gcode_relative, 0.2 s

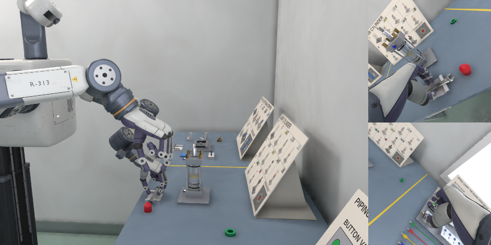R 500 -370 273, 0 0 -100, 98 17 0, 12, tips 15 28 124, 16 66 126, 7 44 74, -10 40 66, -22 39 60. L 415 59 27, 5 0 -100, -100 -1 -5, 22, tips 15 -28 124, 24 -65 125, 6 -65 125, -10 -40 66, -21 -39 59. Base. Camera 629 -1068 517, -9 98 -20, 100 9 -1

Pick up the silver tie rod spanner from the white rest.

T1 G91 G1 X0.0 Y0.0 Z0.0 A0.0 B0.0 C0.0 S12.0
T2 G91 G1 X-0.1 Y0.0 Z-6.7 A0.0 B0.0 C0.0 S21.9
